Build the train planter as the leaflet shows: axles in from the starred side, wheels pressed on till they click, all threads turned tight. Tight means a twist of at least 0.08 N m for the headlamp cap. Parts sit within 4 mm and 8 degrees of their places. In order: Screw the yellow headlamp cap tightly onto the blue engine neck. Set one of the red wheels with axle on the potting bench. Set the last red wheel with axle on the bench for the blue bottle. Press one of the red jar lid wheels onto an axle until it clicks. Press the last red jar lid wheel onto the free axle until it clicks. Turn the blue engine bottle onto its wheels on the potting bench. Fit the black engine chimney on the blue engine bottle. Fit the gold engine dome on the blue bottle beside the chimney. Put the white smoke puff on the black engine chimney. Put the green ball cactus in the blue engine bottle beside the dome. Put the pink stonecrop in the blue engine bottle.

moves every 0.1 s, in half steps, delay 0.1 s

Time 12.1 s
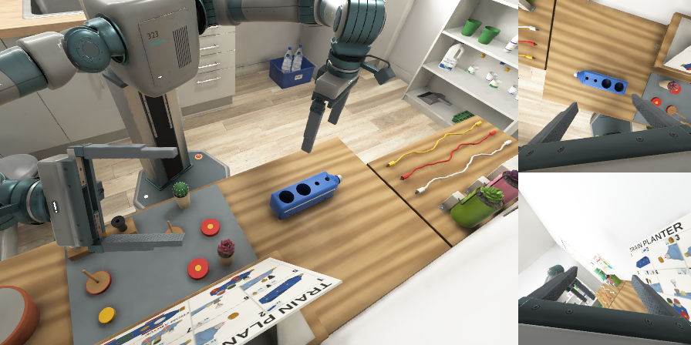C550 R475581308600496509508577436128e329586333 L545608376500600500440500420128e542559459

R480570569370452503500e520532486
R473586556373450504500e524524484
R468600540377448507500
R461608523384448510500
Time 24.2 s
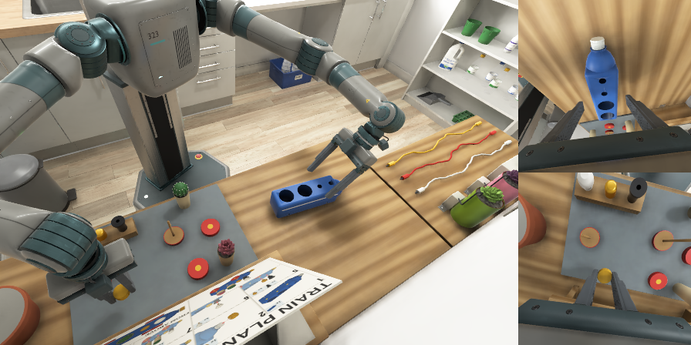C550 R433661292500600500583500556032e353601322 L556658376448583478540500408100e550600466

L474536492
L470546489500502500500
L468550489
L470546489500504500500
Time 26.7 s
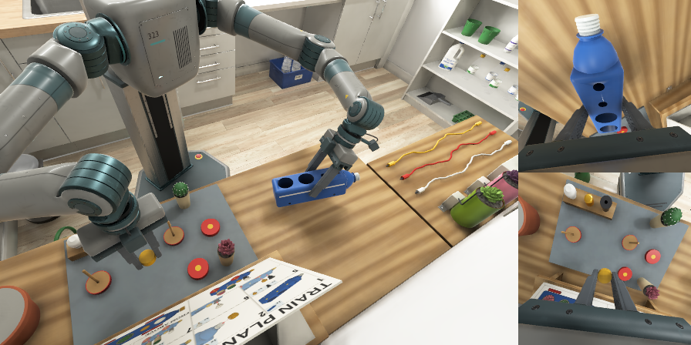C550 R450641307500600499576500565032e370601318 L548657372463590476512479403069e553599472

R597444588500486500500 L492474510480530469500
R597444588500486500500 L492478510480530469500
R597444588500486500500 L491480508481530471500
R597442588500486500500 L489482508481530471500
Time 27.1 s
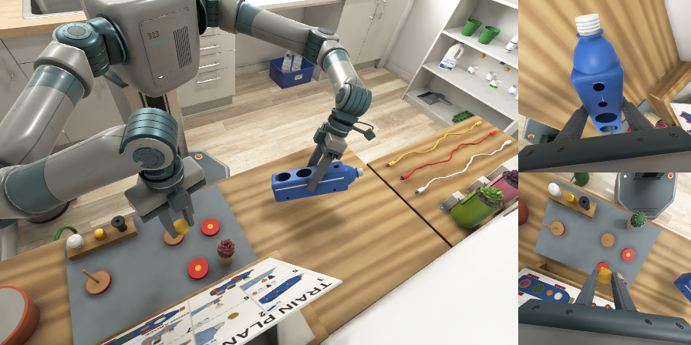C550 R467632321500600499571501571032e390599317 L547653373476593471490468406069e556596478

R597444588500486500500 L489484508481530471500
R597444588500486498500 L490486510480528469500
R597444588500486498500 L489486508480528469500
R597444588500486498500 L489488508478530469500
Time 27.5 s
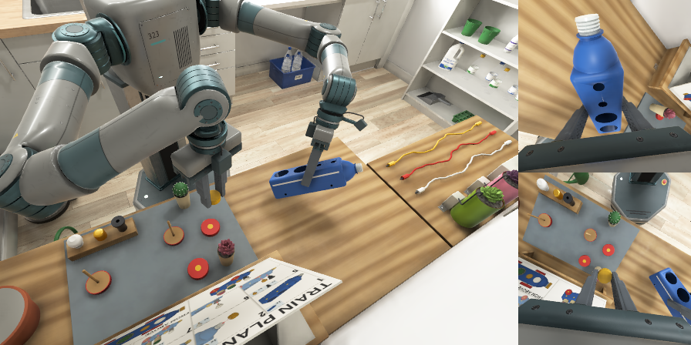C550 R484622336499600499564501577032e410591319 L545651374487592464468461414069e559594484

R597442588500488500500 L487488508481530471500
R597444588500488500500 L487490508481530471500
R599444588500488500500 L485490509481530471500
R597444588500486498500 L485492509480530469500
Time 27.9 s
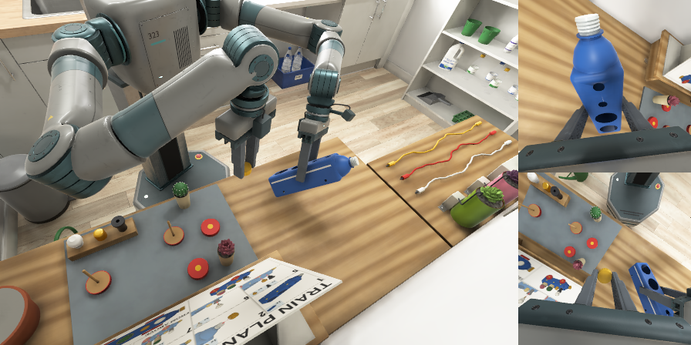C550 R501613351499600499558501581032e429582325 L543649375496589455446460426069e561594490

R597444588500486498500 L485492509480530469500
R597446588500486498500 L485494507480530469500
R592450583500486498500 L483494507481530471500
R585458576500488498500 L483494507481530471500
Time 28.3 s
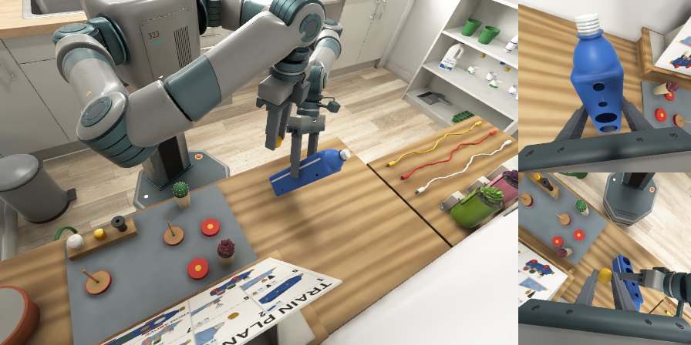C550 R518604365499600499552501586032e448573337 L541648376503583445427464442069e562595495

R568468563500490498500 L483494507479528471500
R549480546500492498500 L481496507478530469500
R530488529500494498500 L481496507480530469500
R515496516 L479496508480530469500
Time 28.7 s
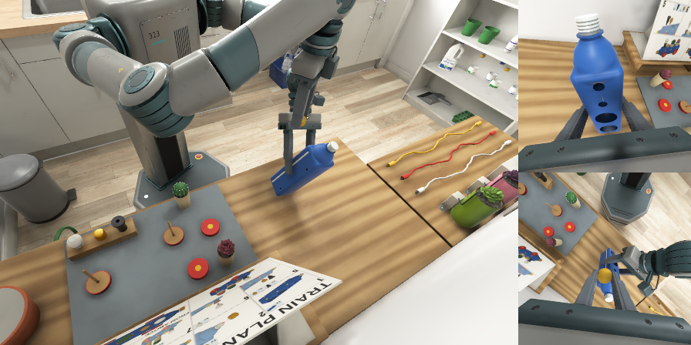C550 R531598377499600499546501589032e460567348 L539647377507575434413472460069e563598501

R505500507 L481496505480528469500
L479496506480530469500
L481496507481528471500
L483498507483524475500
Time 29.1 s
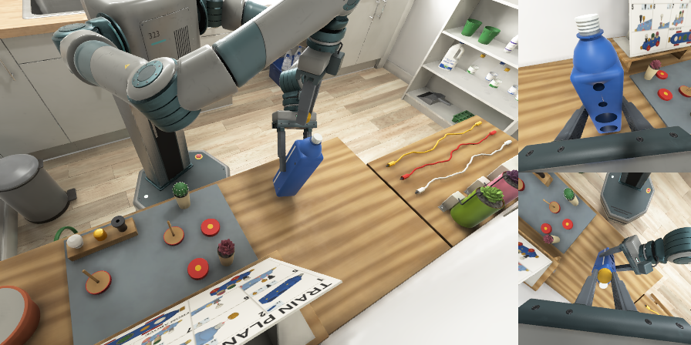C550 R533598379500600499545501590032e462566350 L536647378507565425403486478069e564601507

L485498507486520480500
L489496504491514485500
L490496502494508491500
L494498501497504494500
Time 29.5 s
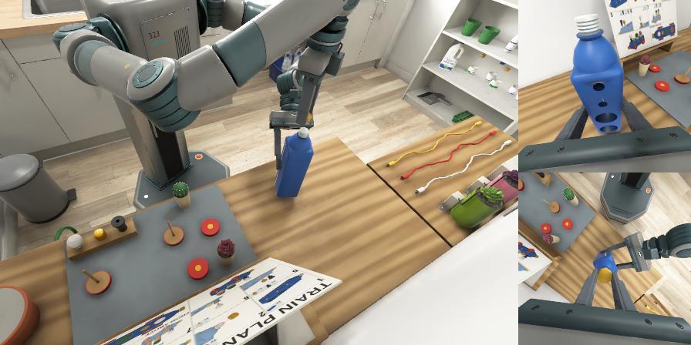C550 R533598379500600499545501590032e462566350 L534647379505558419400498492069e564604512

L496498501
hold
hold
hold
hold
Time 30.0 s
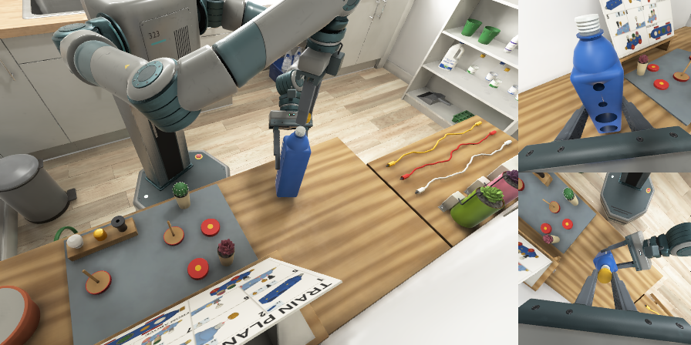C550 R533598379500600499545501590032e462566350 L533647379505557418400500494069e564605512

hold
hold
hold
R494498499
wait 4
R498514500502500500500e491496494
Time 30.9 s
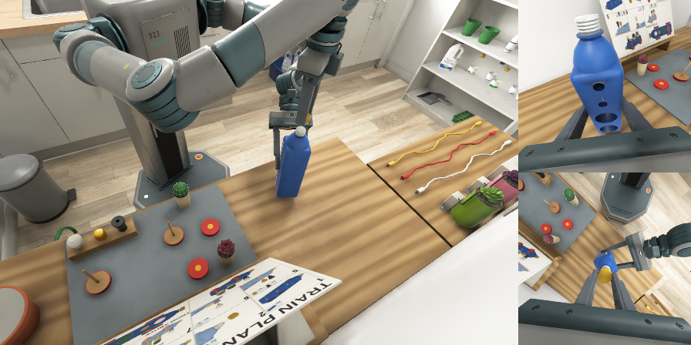C550 R532598379500600499545501590032e462566350 L533647379505557418400500494069e564605512

R500530502e490494492
R500542502e486492488
R501544504502500498500e483494487
R498538502e486496488
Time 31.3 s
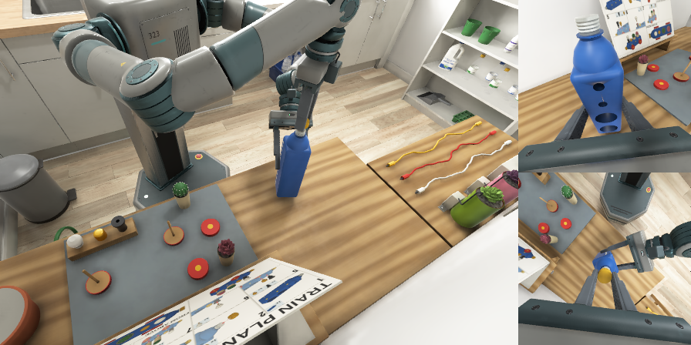C550 R533603379500600500545500590032e460565349 L533647379505557418400500494069e564605512

R498530500e490498492
R496516501502500500500e497502496
Re498502498
hold
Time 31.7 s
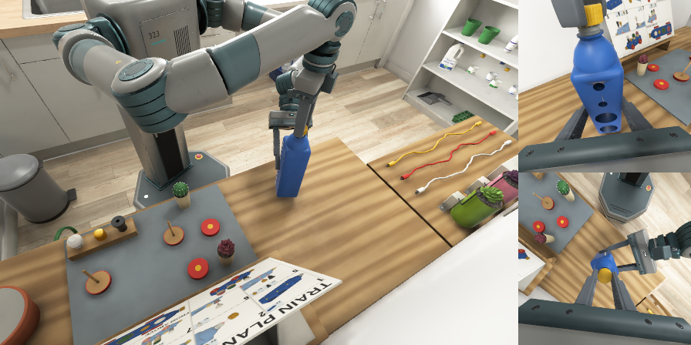C550 R533608379501600501545499589032e458564347 L533647379505557418400500494070e564605512

hold
hold
hold
R498500502500542500500e491460506
R498500500500584500500e485442507
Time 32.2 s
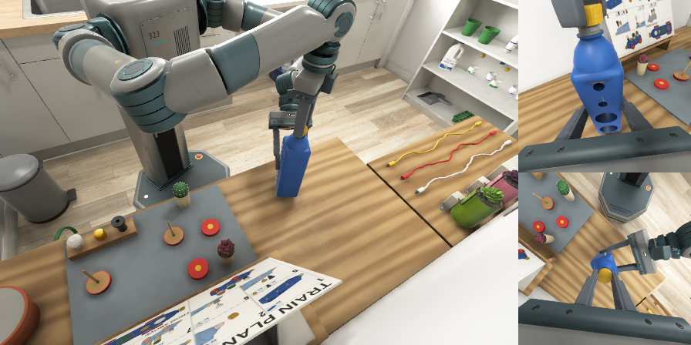C550 R533608379501600501545499589032e457564347 L533647379505557418400500494069e564605512

R496498501500618500500
R496498501500626500500
R496500501500628500500
R498500498500630500500e497480507
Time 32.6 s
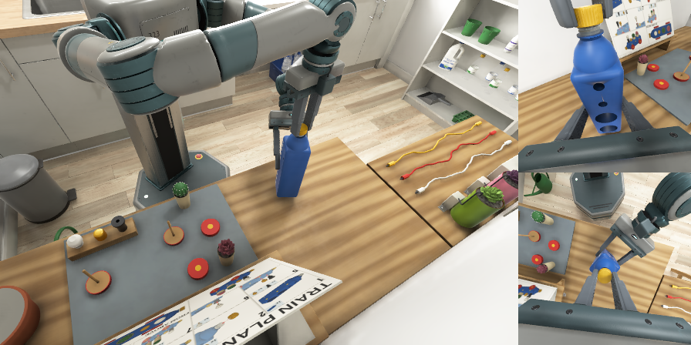C550 R533608379500600500586499551032e455556347 L533647379505557418400500494069e564605512

R498500500500630500500
R496500501500630500500
R496498501500628500500
R496500501500630500500
